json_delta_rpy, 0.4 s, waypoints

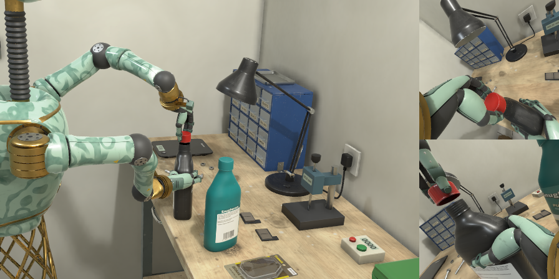R 489 123 129, 33 93 -18, 94 -34 0, 53, tips 13 5 106, 18 72 107, 3 70 106. L 484 128 247, 1 0 -100, -67 -74 -1, 32, tips 14 -16 104, 18 -61 105, 3 -59 105. Camera 106 -1180 726, 31 89 -34, 95 -31 6

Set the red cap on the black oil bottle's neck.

{"right": {"position": {"x": -0.1, "y": 1.3, "z": -0.4}, "rotation": {"roll": -0.3, "pitch": 0.4, "yaw": 0.1}, "grip": 0.47, "thumb": {"thumb_x": 1.1, "thumb_y": 16.3, "thumb_z": 0.0}, "index": {"index_x": -0.2, "index_y": -7.3, "index_z": 0.5}, "middle": {"middle_x": -0.2, "middle_y": -10.0, "middle_z": -2.1}}, "left": {"position": {"x": -0.5, "y": 0.7, "z": -3.1}, "rotation": {"roll": -0.1, "pitch": 0.0, "yaw": 0.0}, "grip": 0.22, "thumb": {"thumb_x": 0.0, "thumb_y": -22.0, "thumb_z": -6.0}, "index": {"index_x": -0.8, "index_y": 14.7, "index_z": -3.8}, "middle": {"middle_x": -0.2, "middle_y": 6.5, "middle_z": -2.0}}}
